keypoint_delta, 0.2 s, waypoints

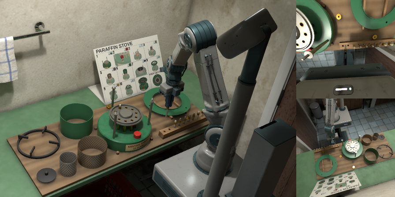R 223 1066 1464, 0 100 1, 80 0 60, 6. Base. Camera 1253, 7 58 81, 99 -12 0

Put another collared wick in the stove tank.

R455466515505500502498500497 B500500500
